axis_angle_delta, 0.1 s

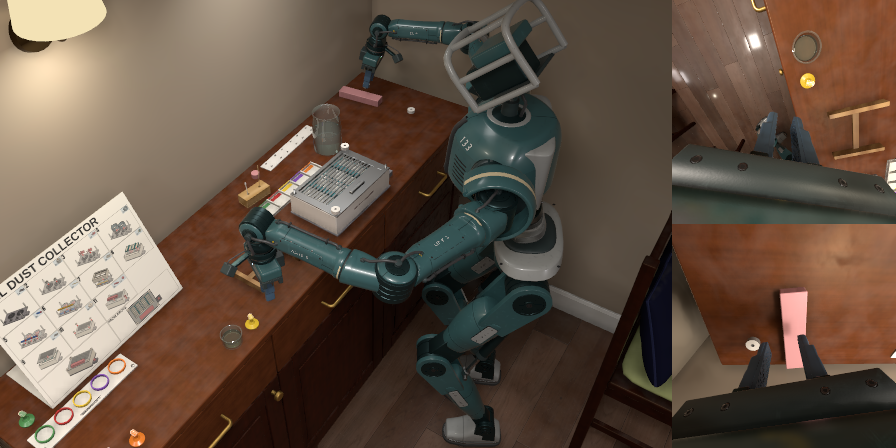R 446 -610 70, 20 -4 -98, 17 99 0, 37. L 538 413 154, 0 0 -100, 58 -81 0, 20. Base. Camera 169 1394 1359, 15 -70 -70, -99 -17 -4

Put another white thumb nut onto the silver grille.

right position: 0.0 -4.7 -1.5; rotation: -0.06 -0.11 -0.99 10.3
left position: 0.0 0.0 -0.1; rotation: 0.39 0.90 0.21 0.1
